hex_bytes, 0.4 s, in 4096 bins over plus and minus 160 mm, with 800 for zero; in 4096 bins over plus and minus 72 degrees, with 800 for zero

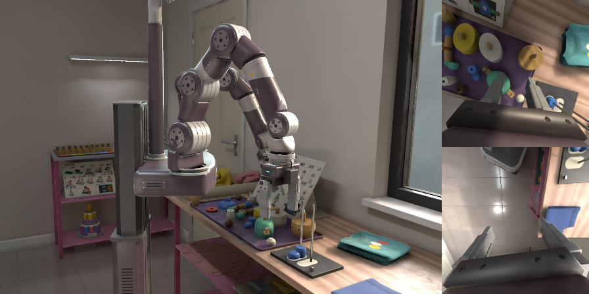R 158 318 1010, 0 100 0, 78 0 63, 94. L 240 405 1541, 31 92 23, 61 0 -79, 46. Base. Camera 606, 0 15 99, 100 -1 0

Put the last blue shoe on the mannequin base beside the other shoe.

8048017FE80080080000073B2BBADF8A5804675827800800800
